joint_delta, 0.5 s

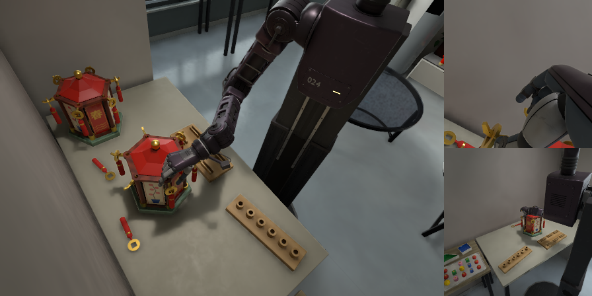R joints -11 22 -13 116 -35 -53 64, 459 -244 239, 50 -16 -85, 75 -40 52, 32, tips 12 8 104, 12 70 105, 5 37 62, -8 34 55, -18 33 50. Torso joints 882. Base. Camera 744 19 910, -57 -25 -78, -53 84 12

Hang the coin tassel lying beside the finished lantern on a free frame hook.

R535645636603880363452501t500500500i500500500m500500499r500500500l500500499 B500500500
